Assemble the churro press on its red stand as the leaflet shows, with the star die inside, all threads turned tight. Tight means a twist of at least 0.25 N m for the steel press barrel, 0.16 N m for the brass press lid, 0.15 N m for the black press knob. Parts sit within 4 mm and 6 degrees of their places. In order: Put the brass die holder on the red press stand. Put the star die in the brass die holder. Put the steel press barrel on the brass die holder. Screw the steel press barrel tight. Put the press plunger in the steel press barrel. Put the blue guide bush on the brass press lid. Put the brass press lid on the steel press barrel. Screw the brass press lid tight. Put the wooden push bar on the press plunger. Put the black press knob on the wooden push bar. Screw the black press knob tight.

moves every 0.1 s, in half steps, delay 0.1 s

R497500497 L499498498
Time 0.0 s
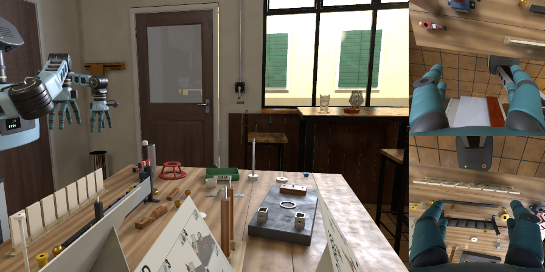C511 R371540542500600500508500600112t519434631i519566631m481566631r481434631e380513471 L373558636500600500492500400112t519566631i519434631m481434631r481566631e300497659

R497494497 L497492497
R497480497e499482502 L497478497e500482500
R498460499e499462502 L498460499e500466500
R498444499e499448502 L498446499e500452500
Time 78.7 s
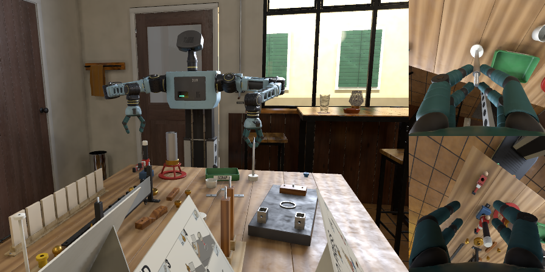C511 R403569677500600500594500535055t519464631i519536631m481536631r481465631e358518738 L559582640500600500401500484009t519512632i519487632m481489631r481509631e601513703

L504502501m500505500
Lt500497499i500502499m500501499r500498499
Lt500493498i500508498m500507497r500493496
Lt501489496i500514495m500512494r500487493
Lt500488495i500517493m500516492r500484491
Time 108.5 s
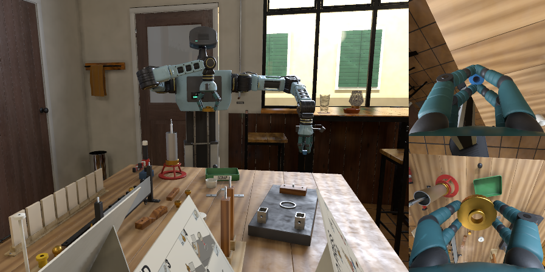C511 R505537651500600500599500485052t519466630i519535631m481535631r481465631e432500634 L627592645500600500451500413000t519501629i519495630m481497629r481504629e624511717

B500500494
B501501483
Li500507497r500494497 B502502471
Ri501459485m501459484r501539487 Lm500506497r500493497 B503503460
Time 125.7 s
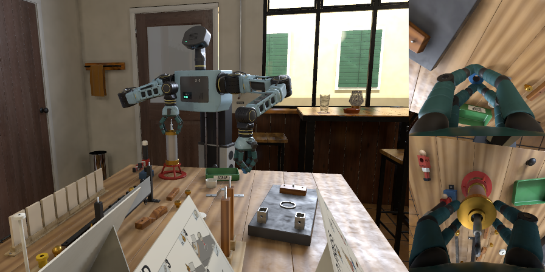C511 R456567656500600500600500495057t520464630i519537631m481537631r481463631e392526695 L542592569500600500405500469000t520499630i519493632m481497630r481504631e589511624

R499498504500398500500t499494500i500505500m500505500r500495500
R499498502500370500500m500505500
R499498502498360499500t499497501i500502500m500503500r500498500
R499500504498356499500m500501500 Lt498495498i500512494
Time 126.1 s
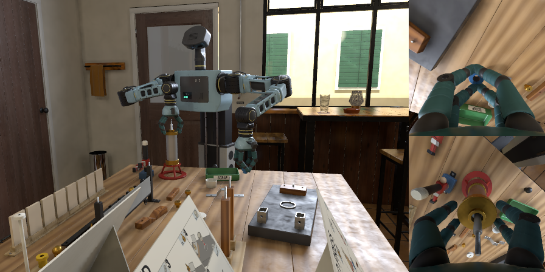C511 R456567655500600500583500556067t519458630i519541631m481541631r481459631e392524695 L542592569500600500405500469000t520499630i519493632m481497630r481504631e589511624

R499500504500354500500
R499500504500354500500t500501500
R499498502500354500500 Lm500508496
R499498502498354499500
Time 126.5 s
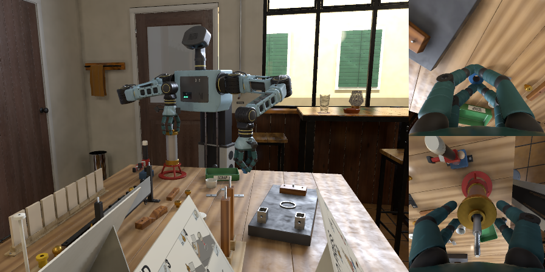C511 R456567656500600500514500599066t519459631i519541631m481541631r481459631e391521695 L542592569500600500405500469000t520499630i519492632m481497630r481504631e589511624

R499500504498354499500 Li500512495m500507497
R499500504500352500500
R499500504500352500500
R501498502500354500500 Lm500507496
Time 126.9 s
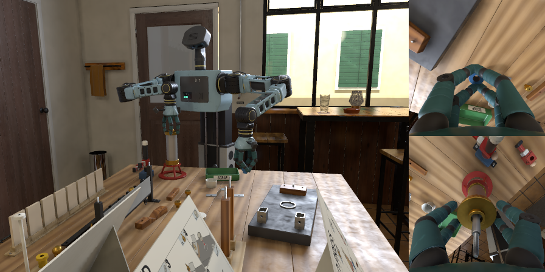C511 R456567656500600500436500576066t519459631i519541631m481541631r481459631e390519695 L542592569500600500405500469000t520499631i519493632m481498630r481505631e589511624

R501498502500354500500
R499498502498354499500
R499500504499354498500 Lt499495497
R499500504501354498500
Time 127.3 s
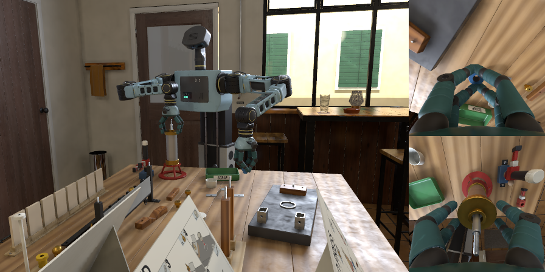C511 R456567655500600500400500504066t519459631i519541631m481541631r481459631e390517695 L542592569500600500405500469000t520499630i519493632m481497630r481504631e589511624

R499500504500354500500 Li500512494
R499498502500354500500 Lr500490495
R499498502500354500500 Lm500508496
R499498502500354500500 Li500512494
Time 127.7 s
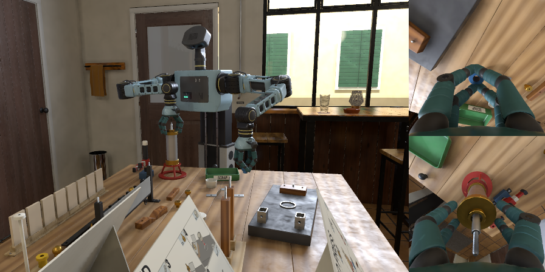C511 R456567655500600501430500429066t519459631i519541631m481541631r481459631e390515694 L542592569500600500405500469000t520499630i519493632m481497630r481504631e589511624

R499500504500354500500t500505500i500495500m500495500r500505500 Lt499494497
R499500504501354498500 Li500513494r500489495
R499500504501358498500t500505500i500495500m500495500r500505500
R499500502500380500500t500501500i500495500m500495500r500505500 Lm500509496
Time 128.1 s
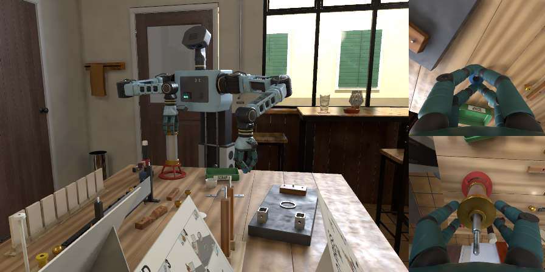C511 R456567656500600501505501400059t519463631i519538631m481538631r481462631e390514694 L542592569500600500405500469000t520499630i519492632m481497630r481504631e589511624

R499500502498410499500i500499500m500499500r500501500
R499500502500446500500t500511499i500484498m500484498r500516498
R499500504500478500500t500522495i500469492m500469492r500531492
R499502502500514500500t500529492i500458485m500458485r500542485
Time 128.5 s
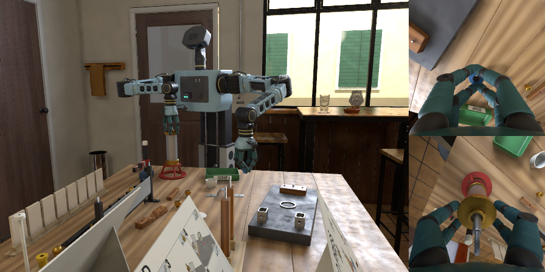C511 R456567656500600500544501410055t519465631i519535631m481535631r481465631e390513694 L542592569500600500405500469000t520499630i519492632m481498630r481505631e589511624

R499504502500548500500 Li500514493m500509495r500488494
R499504502500588500500
R499504502500618500500 Lt499494497
R499504502500638500500
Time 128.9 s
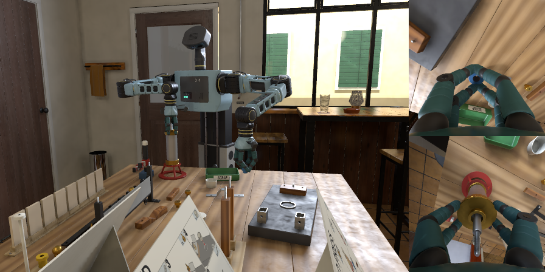C511 R456567656500600500506500400053t520466630i519535631m481535631r481466631e390514694 L542592569500600500405500469000t520499630i519492632m481498630r481505631e589511624

R499504502500646500500
R499504502500650500500
R499504502500650500500 Lt499495498i500513495m500508497r500490495
R499504502500650500500 Li500513494m500508496
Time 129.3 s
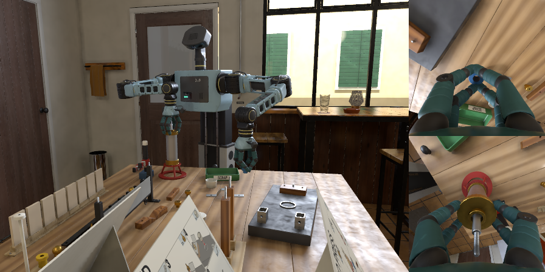C511 R456567656500600500430500428053t520466630i519535631m481535631r481466631e390515694 L542592569500600500405500469000t520499630i519492632m481498630r481505631e589511624

R499504502500650500500
R499504502500650500500 Lr500489495
R499504502500650500500
R499504502500650500500
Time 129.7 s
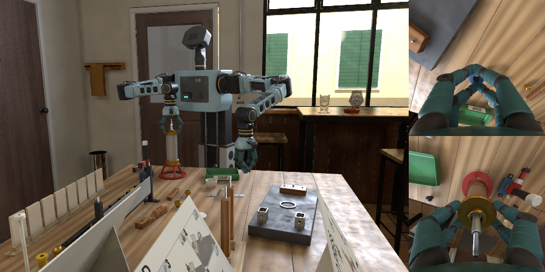C511 R456567656500600500400500505053t520466630i519535631m481535631r481466631e390517695 L542592569500600500405500469000t520499630i519493632m481498630r481505631e589511624

R499504502500650500500 Li500511495m500507497r500490495
R499504502500650500500
R499504502500650500500
R499504502500650500500
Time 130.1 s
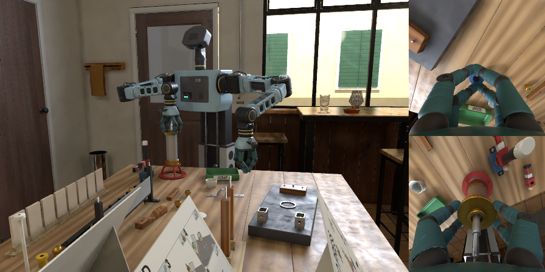C511 R456567656500600500437500578053t520466630i519535631m481535631r481466631e391520695 L542592569500600500405500469000t520499630i519492632m481498630r481505631e589511624

R499504502500650500500
R499504504500650500500 Li500512494
R499504504500650500500
R499504504500650500500 Li500513494
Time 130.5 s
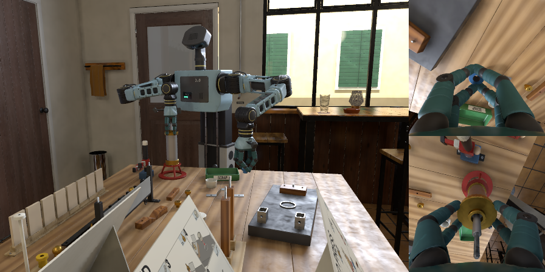C511 R456568656500600500517500599053t520466630i519535631m481535631r481466631e391522695 L542592569500600500405500469000t520498630i519492632m481498630r481505631e589511624

R499504504500650500500
R499504504500650500500e502506499 Lm500508496r500489495
R499504502502650501500e502490494 Li500512495m500507497r500490496
R499504502502650501500
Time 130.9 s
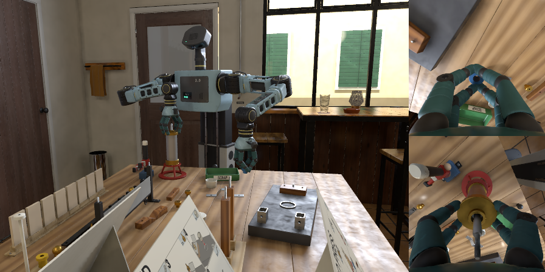C511 R456568656500600499585500553053t520466630i519535631m481535631r481466631e391523695 L542592569500600500405500469000t520499630i519493632m481498630r481505631e589511624

R499504504500644500500
R499504504500604500500 Lr500490495
R499504504500558500500 Lm500507496
hold
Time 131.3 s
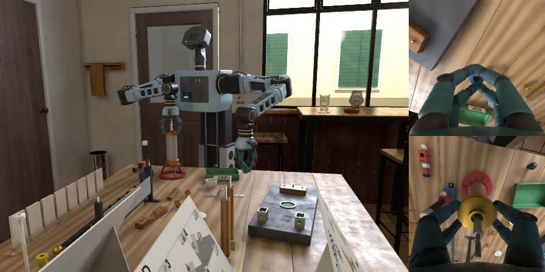C511 R456568656500600500600500491053t520466630i519535631m481535631r481466631e391523695 L542592569500600500405500469000t520499630i519492632m481498630r481505632e589511624

hold
Ri501460485m501460485r501539485 Lr500490495
Ri501460485m501460485r501539485
R499502502t499513497i501478495m501478495r501521495
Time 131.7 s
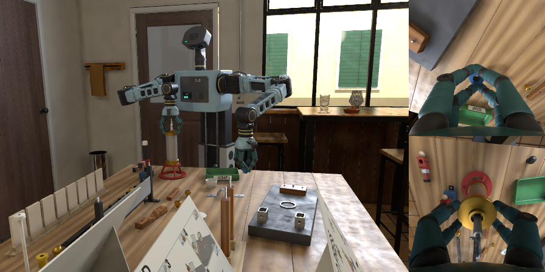C511 R456568656500600500599500489053t520466630i519535631m481535631r481466631e391524695 L542592569500600500405500469000t520499630i519492632m481498630r481505631e589511624

R499498502t500499500i500499500m500499500r500500501
R499496502500494500500t500498500i500502500m500502500r500498500
R499496504500484500500t500496500i500504500m500504500r500496500
R499498504500454500500t500495500i500505500m500505500r500495500
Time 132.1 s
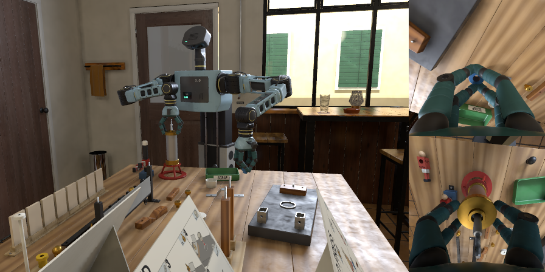C511 R456567656500600500600500492059t520463630i519538631m481538631r481463631e391523695 L542592569500600500405500469000t520499630i519492632m481498630r481505631e589511624

R499498504500414500500t499495501i500505500m500505500r500495500 Li500513494
R501500504500382500500i500503500r500497500
R499500502500362500500t499499500i500501500m500501500 Lm500508496r500489495
R499500502500356500500
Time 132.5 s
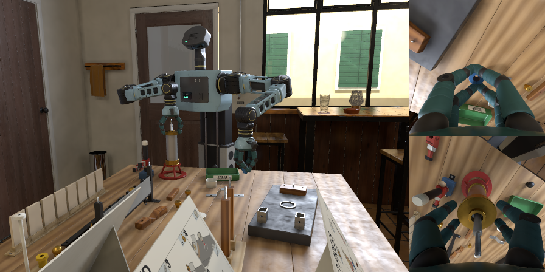C511 R456567656500600500588500547067t519458631i519542631m481542631r481459631e391522695 L542592569500600500405500469000t520499630i519492632m481498630r481505631e589511624

R499498502500354500500t500501500
R501498504498354499500
R499498504498352499500 Li500512494m500507497r500491495
R499500504498352499500
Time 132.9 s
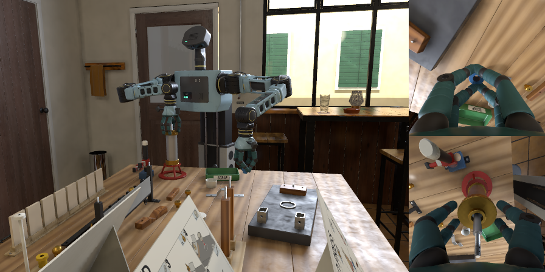C511 R456567656500600500524500597066t519459631i519542631m481542631r481459631e390519695 L542592569500600500405500469000t520499630i519492632m481498630r481505631e589511624

R499500504500352500500
R499500502500354500500 Li500512495
R499498502500354500500
R499498502500354500500
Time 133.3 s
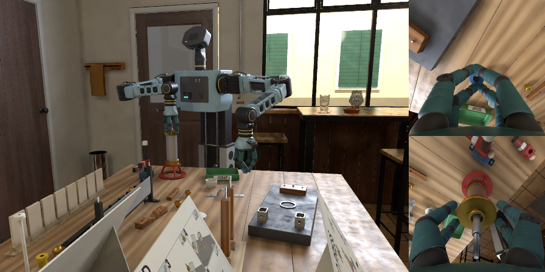C511 R456567655500600500444500583066t519459631i519542631m481542631r481459631e390517695 L542592569500600500405500469000t520499630i519492632m481498630r481505631e589511624

R499500504498352499500
R499500504498352499500 Li500512494r500490495
R499500504500352500500
R499498504500354500500
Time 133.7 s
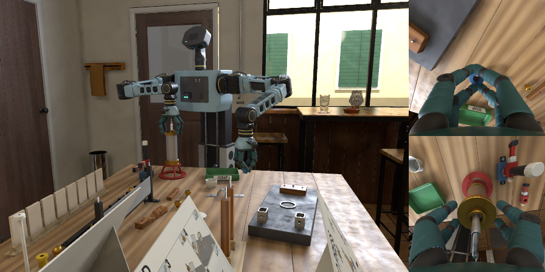C511 R456567656500600500401500514066t519459631i519542631m481542631r481459631e390516695 L542592569500600500405500469000t520499630i519492632m481498630r481505631e589511624

R501498502500354500500 Lr500490496
R501498502501354498500
R499500502501352498500
R499500504500352500500
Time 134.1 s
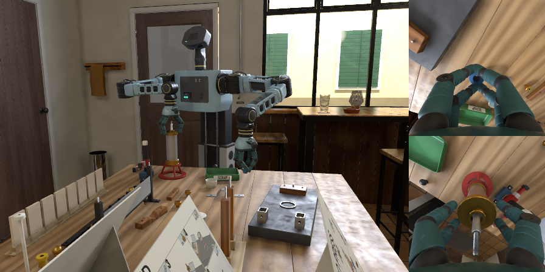C511 R456567656500600501424500435066t519459631i519542631m481542631r481459631e390514694 L542592569500600500405500469000t520499630i519492632m481498630r481505631e589511624

R499500504498352499500 Li500513494
R499500504500354500500t500505500i500495500m500495500r500505500
R499498502500354500500 Lr500489494
R499498502500368500500t500505500i500495500m500495500r500505500 Li500512495r500490495
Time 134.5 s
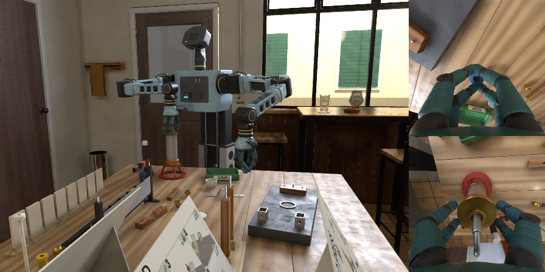C511 R456567656500600500497500400061t519462631i519539631m481539631r481462631e390513694 L542592569500600500405500469000t520499630i519492632m481498630r481505631e589511624

R499498502500394500500t499500500i500495500m500495500r500505500
R499500502500430500500t500499500i500499500m500495500r500501500
R499500502500462500500t500505499i500492499m500492499r500508499
R499502504500496500500t500517497i500476495m500477495r500524495 Li500513494
